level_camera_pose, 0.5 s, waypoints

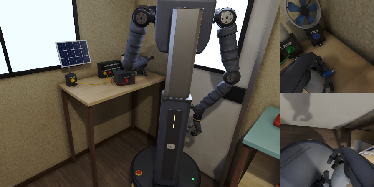R 389 806 1105, -62 78 -12, 76 63 14, 10, tips 17 29 106, 17 65 108, 7 43 74, -10 41 66, -22 39 59. L 53 523 1627, 28 94 21, 58 1 -81, 3, tips 18 -33 106, 18 -60 108, 6 -43 74, -10 -40 66, -21 -39 59. Base. Camera 1319, 1 40 92, 100 -3 0
R597701526438578488576563514010t500500500i500500500m500500500r500500500l500500500 L513631657528594521558501419003t500500500i500500500m500500500r500500500l500500500 B500500500

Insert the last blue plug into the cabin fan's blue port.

R597701526438578488576563513011t499500500i500500499r500500499l501500500 L513632657528594520558500419000t502481489i504520488m500500497r500500497l500500497
